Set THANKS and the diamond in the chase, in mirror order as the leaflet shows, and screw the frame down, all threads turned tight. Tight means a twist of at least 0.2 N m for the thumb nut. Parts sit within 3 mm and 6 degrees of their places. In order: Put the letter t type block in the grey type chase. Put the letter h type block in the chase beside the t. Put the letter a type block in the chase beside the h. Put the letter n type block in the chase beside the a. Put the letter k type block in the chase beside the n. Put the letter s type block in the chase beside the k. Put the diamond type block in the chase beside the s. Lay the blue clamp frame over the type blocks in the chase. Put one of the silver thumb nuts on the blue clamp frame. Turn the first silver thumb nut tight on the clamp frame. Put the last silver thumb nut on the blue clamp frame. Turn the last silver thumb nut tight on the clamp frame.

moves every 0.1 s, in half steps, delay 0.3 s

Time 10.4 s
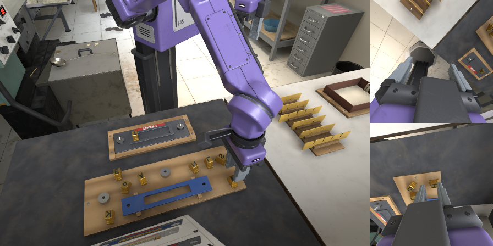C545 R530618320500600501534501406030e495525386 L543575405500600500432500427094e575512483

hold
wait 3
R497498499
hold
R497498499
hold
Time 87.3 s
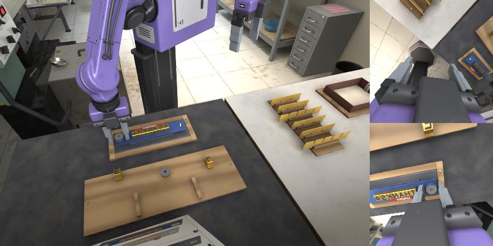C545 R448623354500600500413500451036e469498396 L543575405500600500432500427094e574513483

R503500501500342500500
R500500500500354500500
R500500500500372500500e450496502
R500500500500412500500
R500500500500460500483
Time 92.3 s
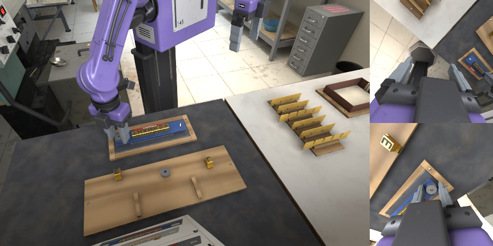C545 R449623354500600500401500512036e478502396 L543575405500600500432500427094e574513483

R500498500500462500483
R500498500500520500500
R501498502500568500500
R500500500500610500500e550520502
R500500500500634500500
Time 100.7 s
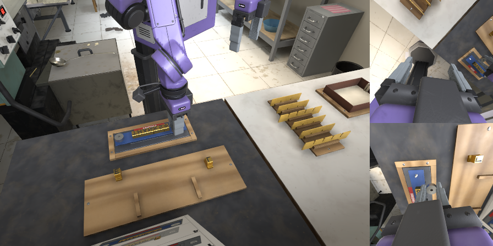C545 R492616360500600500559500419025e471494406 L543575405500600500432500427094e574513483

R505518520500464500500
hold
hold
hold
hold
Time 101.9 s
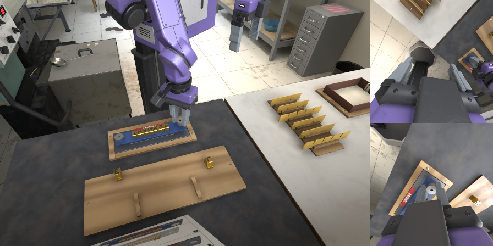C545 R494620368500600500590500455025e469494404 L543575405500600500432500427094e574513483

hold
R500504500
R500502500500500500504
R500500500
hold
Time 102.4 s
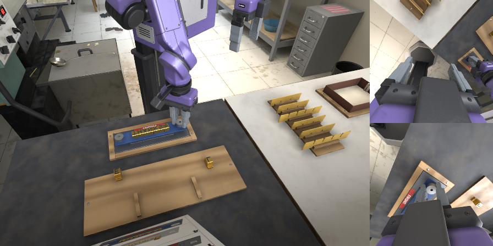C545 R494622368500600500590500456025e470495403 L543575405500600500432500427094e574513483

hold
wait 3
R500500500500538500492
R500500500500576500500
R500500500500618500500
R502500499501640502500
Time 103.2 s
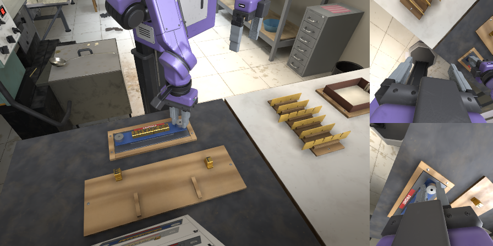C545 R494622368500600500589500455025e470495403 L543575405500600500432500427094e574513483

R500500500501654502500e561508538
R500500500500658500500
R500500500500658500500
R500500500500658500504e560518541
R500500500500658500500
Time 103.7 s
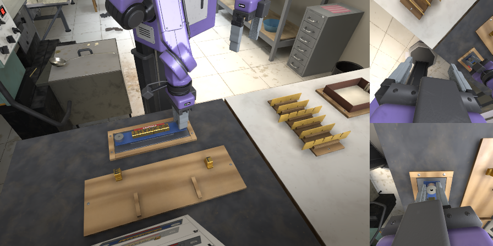C545 R494622368500600500524500403024e480495409 L543575405500600500432500427094e574513483

R500500500500658500500
R500500500500658500500e533514520
R500500500500660500500e513506506
R498500501500660500500e502502499
R498500501500660500500e496500498
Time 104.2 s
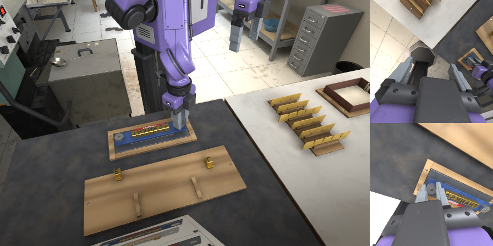C545 R494622368500600500423500436024e490499417 L543575405500600500432500427094e574513483

R498500501500658500500e499500498
R498500501500660500500e498500497
R501500502500660500500e502500499
R501500502500660500500e504502502
R501500502500660500500e501500502
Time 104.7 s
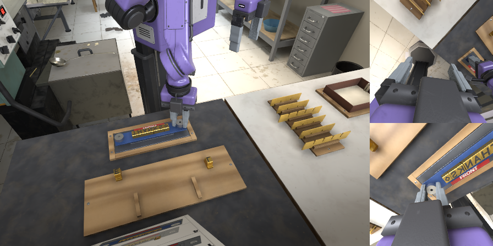C545 R494622368500600500409500541024e491499417 L543575405500600500432500427094e574513483

R501500502500658500500e501502502
R501500502500648500500e500500500
R501500502500628500500e496498498
R501500502500588500500
hold
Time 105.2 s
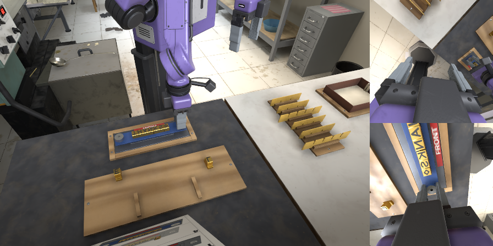C545 R494622368500600500497500600024e491499417 L543575405500600500432500427094e574513483

hold
hold
hold
hold
R502500499500464500512
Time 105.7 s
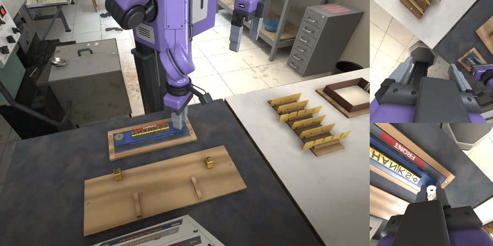C545 R494622368500600500544500590024e491499417 L543575405500600500432500427094e574513483

R502500499500424500500
R502500499500382500500
R500500500500360500500
R500498500502348499500
R500498500502342499500
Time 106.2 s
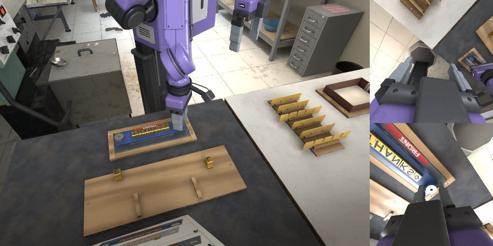C545 R494622368500600500513500599036e488498415 L543575405500600500432500427094e574513483

R500500500500340500500
R500500500499340498500
R500500500500342500500
R500500500500342500500
R502500499500342500500e437502458
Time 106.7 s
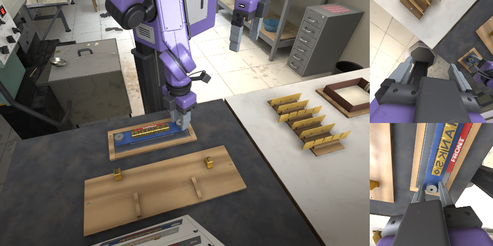C545 R494622368500600500418500557036e476495407 L543575405500600500432500427094e575513483

R502500499500340500500
R500500500500342500500
R500498500500342500500
R500498500500342500500
R500500500500342500500
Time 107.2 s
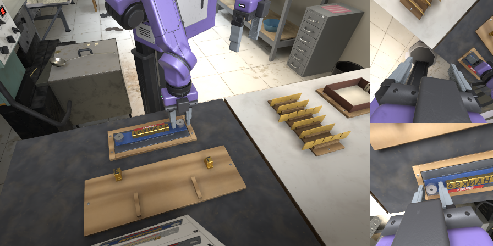C545 R494622368500600500413500451036e464495399 L543575405500600500432500427094e575513483

R500500500500342500500e422530452
R500500500500342500500
R500500500499340498500
R500500500499344498500
R500500500499354498500e427552460
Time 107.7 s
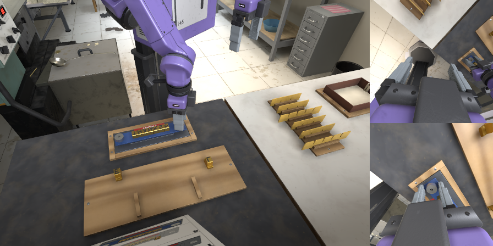C545 R494622368500600501506501400036e449500390 L543575405500600500432500427094e575513483

R500500500498372501500
R500500500498412501500
R500500500498460501483
R500500500500522500500
R501500502500572500500e531474516
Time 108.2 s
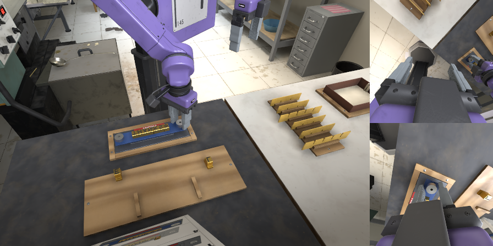C545 R494622368500600500586500449036e435509382 L543575405500600500432500427094e575513483

R501500502500616500500
R501500502500640500500
R501500502500654500493
R501500502500658500500e576458545
R501500502500660500504
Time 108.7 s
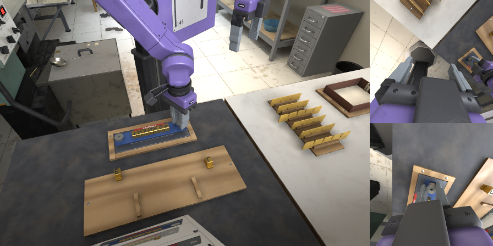C545 R494622368500600500555500416024e441504386 L542575405500600500432500427094e574513483

R500500500500660500500
R500500500500658500500
R500500500500658500500
R500500500500658500500
R500500500500658500500
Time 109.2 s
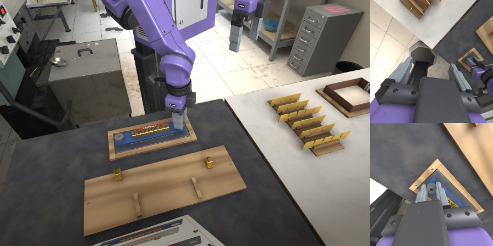C545 R494622368500600500449500414024e457497395 L543575405500600500432500427094e574513483

R500500500500658500500
R500500500500660500500
R500500500500660500500e556500534
R500500500500660500500
R500500500500658500500
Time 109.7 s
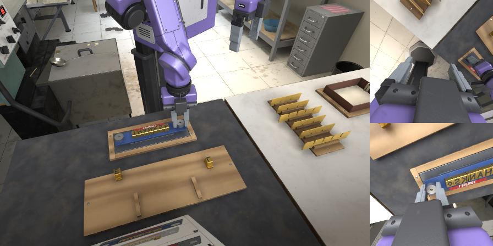C545 R494622368500600500400500509024e471495403 L543575405500600500432500427094e574513483

R500500500500658500500
R500500500500658500500
R500500500501656502500
R500500500501646502500
R500500500501628502500
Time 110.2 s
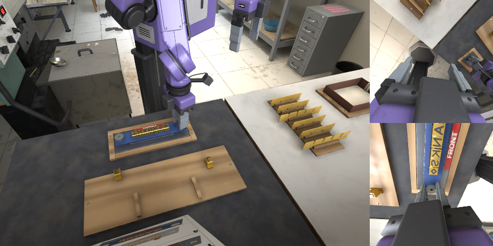C545 R494622368500600500465500594024e482496411 L543575405500600500432500427094e574513483

R500500500500588500500
hold
hold
hold
hold
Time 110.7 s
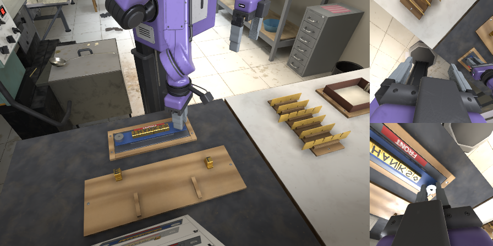C545 R494623368500600500543500590024e490499416 L543575405500600500432500427094e574513483

R500500500500464500512
R500500500500424500500
R500500500500382500500
R500500500500358500500
R500500500500346500500
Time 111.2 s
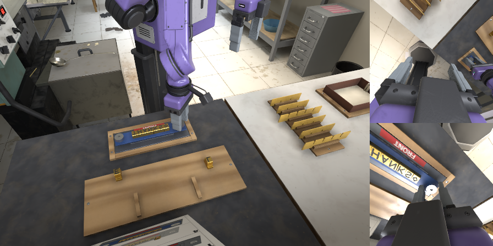C545 R494623368500600500530500595036e489498415 L543575405500600500432500427094e575513483

R500498500500342500500
R500498500500342500500
R500498500500342500500
R501500502500342500500
R500500500500340500500
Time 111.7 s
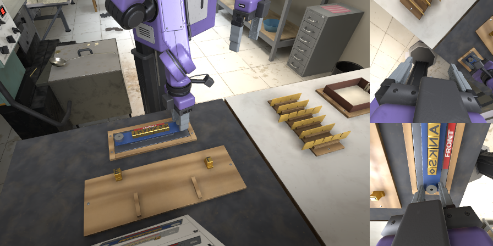C545 R494622368500600500433500574036e479495408 L543575405500600500432500427094e575513483

R500500500500340500500e435502458
R500500500500342500500
R500500500500342500500
R500500500500342500500
R500500500500342500500
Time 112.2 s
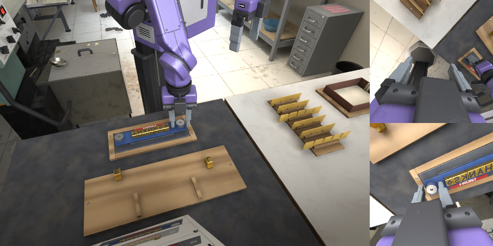C545 R494622368500600500404500471036e466495400 L543575405500600500432500427094e575513483

R500500500500342500500
R500500500500342500500
R500500500500342500500e418536454
R500500500499342498500
R500500500499344498500
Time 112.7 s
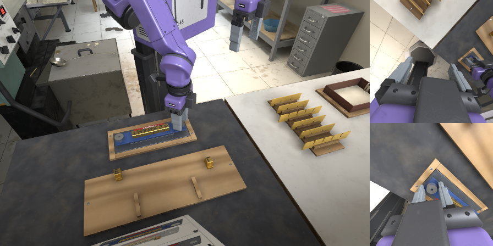C545 R494623368500600500484500401036e453499392 L543575405500600500432500427094e575513483

R500500500499354498500
R502500499498372501500e439548465
R502500499498412501500
R502500499498458501483
R500500500500520500500
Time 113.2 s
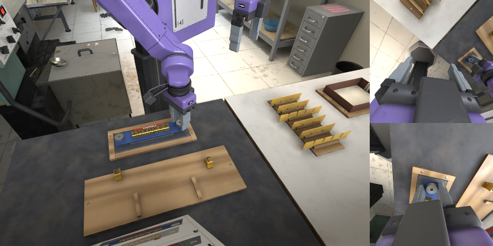C545 R494623368500600500579500438036e437508383 L543575405500600500432500427094e574513483

R500500500500572500500
R500500500500616500500
R500500500500642500493
R500500500500654500500e575452543
R500500500500658500504
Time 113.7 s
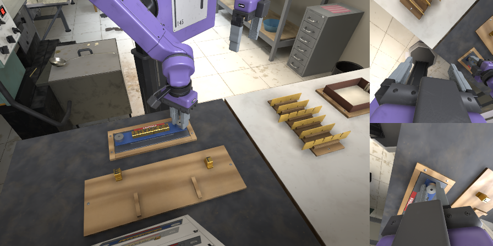C545 R494623368500600500571500429024e439507384 L542575405500600500432500427094e574513483

R500500500500658500500
R500500500501660502500
R500500500501660502500
R500500500501660502500
R500500500500658500500e563486539
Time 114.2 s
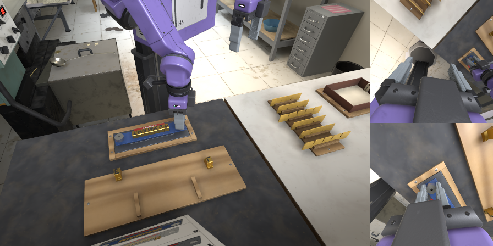C545 R494623368500600500469500405024e454498393 L543575405500600500432500427094e574513483

R500500500500658500500
R500500500500658500500
R500500500500658500500
R500500500499658503500
R500500500499658503500
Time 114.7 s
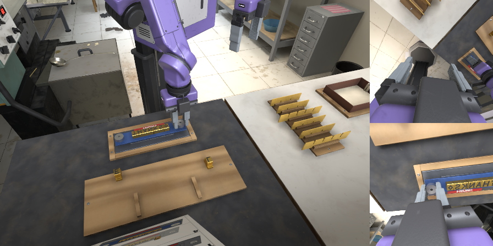C545 R494623368500600500401501487024e468495401 L543575405500600500432500427094e574513483

R500500500499658503500
R500500500501660502500
R500500500501660502500
R500500500501656502500
R500500500501646502500
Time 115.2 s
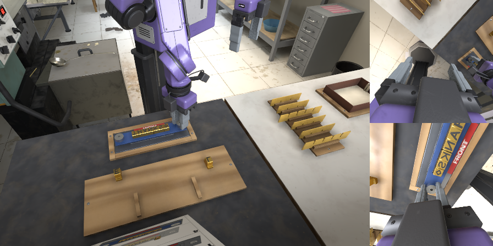C545 R494623368500600500445500583024e480496409 L543575405500600500432500427094e574513483

R500500500498628501500
R500500500498588501500
hold
hold
hold
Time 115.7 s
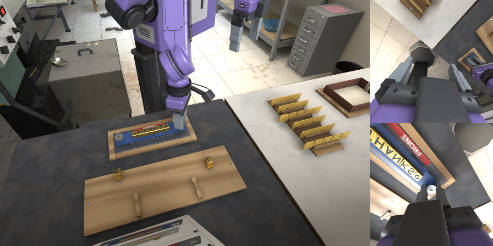C545 R494623368501600500538499593024e490499416 L543575405500600500432500427094e574513483

hold
R500500500500464500512
R500500500500424500500
R500500500500382500500
R500500500498358501500
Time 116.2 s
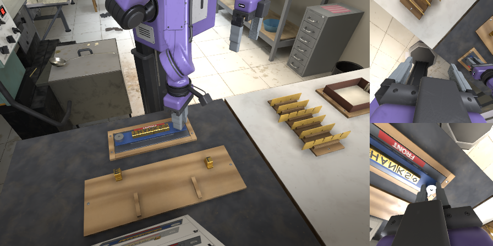C545 R494623368500600500542500591037e491499416 L543575405500600500432500427094e574513483

R500500500498346501500e442484463
R500498500500342500500
R501498502500342500500
R500498500500342500500
R500500500500342500500
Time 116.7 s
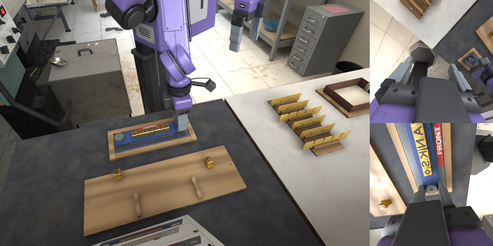C545 R494623368500600500451500587036e481496410 L543575405500600500432500427094e574513483

R500500500500342500500
R500500500500342500500
R500500500500342500500
R500500500500340500500
R500500500500340500500
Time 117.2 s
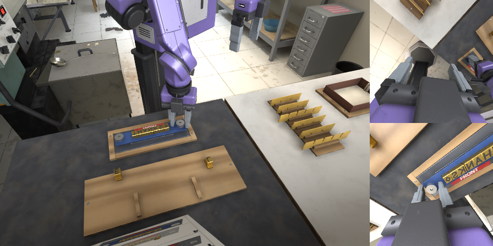C545 R494623368500600500400500494036e469495402 L543575405500600500432500427094e574513483

R500500500500340500500
R500500500500342500500e425524454
R500500500500342500500
R500500500500342500500
R500500500500342500500
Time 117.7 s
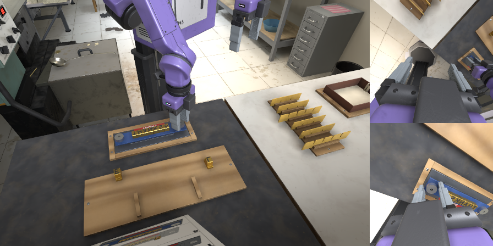C545 R494623368500600500463500407036e456498394 L543575405500600500432500427094e574513483

R500500500500344500500e421548454
R502500499499354498500
R502500499499372498500
R500500500499414498500
R500500500498460501483
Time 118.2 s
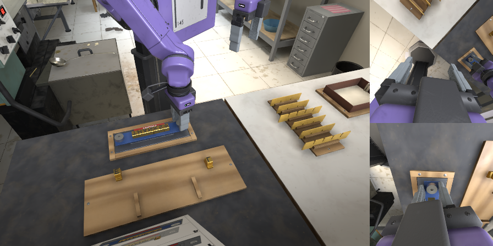C545 R494623368500600501566501425036e439506384 L543575405500600500432500427094e574513483

R500500500498522501500e509492504
R501500502500572500500
R501500502500616500500
R501500502500640500500
R501500502501654502493
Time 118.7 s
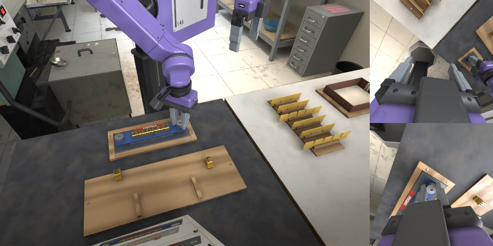C545 R494623368500600500581500442025e436509383 L543575405500600500432500427094e574513483

R501500502501658502500e578458544
R500500500501658502504
R500500500501658502500
R500500500500660500500
R500500500500660500500
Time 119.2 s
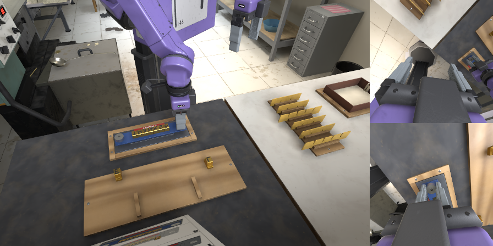C545 R494623368500600500491500400024e451499391 L542575405500600500432500427094e574513483

R500500500500660500500
R500500500501658502500
R500500500501658502500
R500500500501658502500e558498537
R500500500499658503500
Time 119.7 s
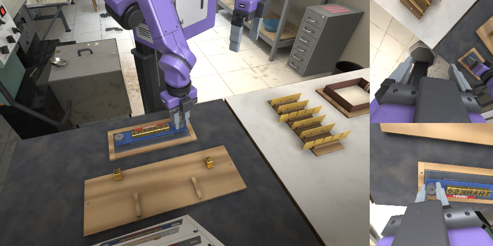C545 R494623368501600500406501465024e466495400 L543575405500600500432500427094e574513483

R500500500499658503500
R500500500499658503500
R500500500499660503500
R500500500501660502500
R500500500501656502500
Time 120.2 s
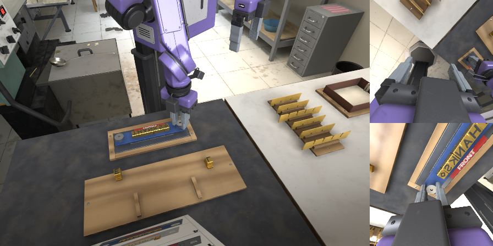C545 R494623368501600500428500569024e478496407 L543575405500600500432500427094e574513483

R500500500500646500500
R500500500501628502500
R500500500501588502500
hold
hold
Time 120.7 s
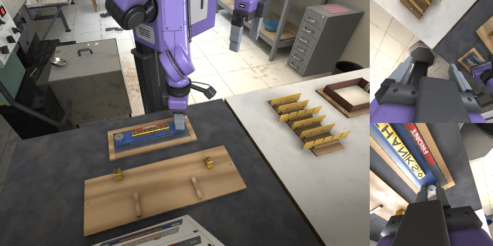C545 R494623368501600500525500597024e489499415 L543575405500600500432500427094e574513483

R500500500498504501500
hold
hold
hold
R500500500500462500512
R500500500500422500500
